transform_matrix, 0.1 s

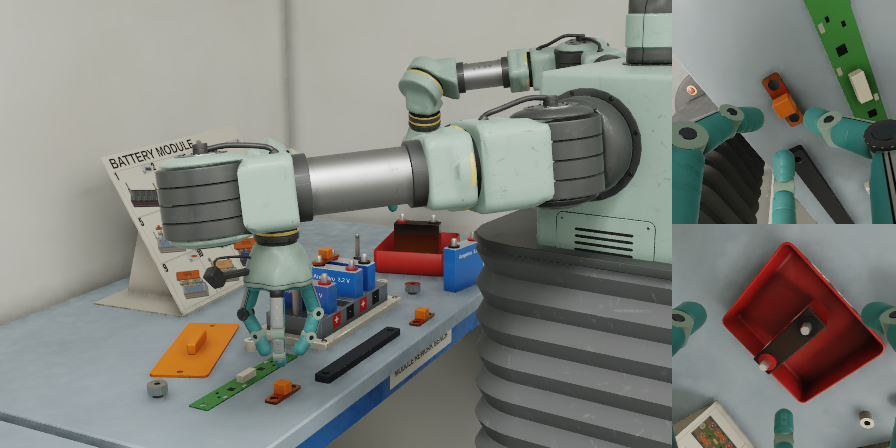R 616 -408 999, 17 -26 -95, -53 79 -31, 123, tips 0 -70 146, 60 34 146, -60 35 146. L 420 241 927, -1 0 -100, 99 14 -1, 35, tips 0 26 146, 22 -13 147, -22 -13 147. Base. Camera -409 1163 1392, 60 -76 -23, -79 -62 -2
right matrix: -0.829 -0.533 0.167 0.616 -0.559 0.789 -0.256 -0.408 0.004 -0.306 -0.952 0.999; gripper: 0.123; thumb: 0.000 -0.070 0.146; index: 0.060 0.034 0.146; middle: -0.060 0.035 0.146
left matrix: -0.140 0.990 -0.006 0.420 0.990 0.140 -0.001 0.241 0.000 -0.006 -1.000 0.927; gripper: 0.035; thumb: 0.000 0.026 0.146; index: 0.022 -0.013 0.147; middle: -0.022 -0.013 0.147
base: 0.000 0.000 0.000

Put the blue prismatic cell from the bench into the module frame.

right matrix: -0.588 -0.777 0.225 0.578 -0.809 0.564 -0.166 -0.383 0.002 -0.280 -0.960 1.017; gripper: 0.124; index: 0.061 0.035 0.146; middle: -0.061 0.035 0.146
left matrix: -0.140 0.990 -0.006 0.420 0.990 0.140 0.000 0.241 0.000 -0.006 -1.000 0.927; thumb: 0.000 0.025 0.146; index: 0.022 -0.014 0.147; middle: -0.023 -0.013 0.147
